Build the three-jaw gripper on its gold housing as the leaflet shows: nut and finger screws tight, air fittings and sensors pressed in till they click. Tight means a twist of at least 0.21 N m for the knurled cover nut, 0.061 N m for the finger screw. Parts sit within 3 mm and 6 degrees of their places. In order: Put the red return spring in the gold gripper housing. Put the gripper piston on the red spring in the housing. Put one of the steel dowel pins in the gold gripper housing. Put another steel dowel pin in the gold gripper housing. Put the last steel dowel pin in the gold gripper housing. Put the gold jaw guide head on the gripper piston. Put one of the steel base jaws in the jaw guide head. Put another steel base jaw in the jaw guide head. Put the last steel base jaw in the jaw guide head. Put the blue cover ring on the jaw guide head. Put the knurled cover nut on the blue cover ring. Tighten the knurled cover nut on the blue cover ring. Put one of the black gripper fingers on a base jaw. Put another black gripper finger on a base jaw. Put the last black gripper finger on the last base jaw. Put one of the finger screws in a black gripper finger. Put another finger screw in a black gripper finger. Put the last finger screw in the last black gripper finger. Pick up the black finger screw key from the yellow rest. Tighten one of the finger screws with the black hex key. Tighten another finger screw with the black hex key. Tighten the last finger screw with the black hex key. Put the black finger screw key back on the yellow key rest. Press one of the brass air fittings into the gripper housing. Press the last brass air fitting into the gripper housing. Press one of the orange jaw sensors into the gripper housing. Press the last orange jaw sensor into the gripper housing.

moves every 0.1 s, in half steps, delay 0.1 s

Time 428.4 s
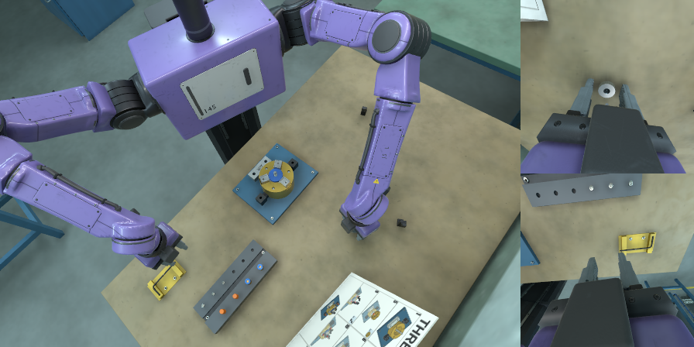C564 R415696286500600500439500421040e355597325 L534725305500600500446501584046e551617369

hold
hold
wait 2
L499492502500500500490
L498482503500498500500
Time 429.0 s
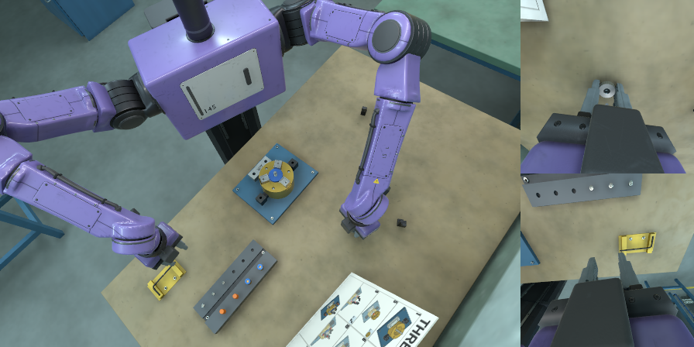C564 R415696286500600500439500421040e355597325 L534724305500600500446501584029e551617369

L491464506500490500500
L481450514500476500500
L463438525500454500500e482442519
L447438539502432501500
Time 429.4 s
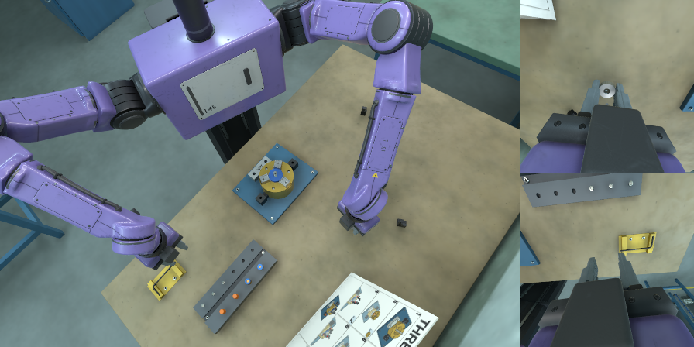C564 R415696286500600500439500421040e355597324 L532718306501600499439501579029e550613371

L432444550502410501500
L423450556502398501500
L417456560503390499500
L416458561502388501500e409422522
